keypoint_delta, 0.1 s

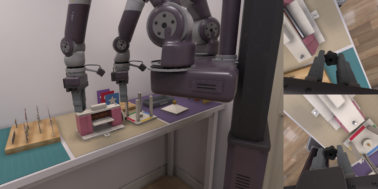R -85 231 771, 0 100 1, -5 -1 100, 27. L -239 231 663, -1 100 1, -3 1 -100, 28. Base. Camera 388, -1 27 96, 100 3 0

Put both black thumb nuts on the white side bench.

R508514491489499528509499470 L505518490493499528507500469 B500500500
